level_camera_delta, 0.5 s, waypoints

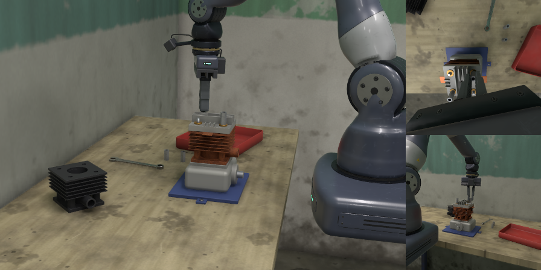R 11 287 1262, 0 100 0, -7 0 100, 11. Base. Camera 1238, 1 27 96, 100 -3 0

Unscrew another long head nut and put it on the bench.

R501500501501396501489 B500500500
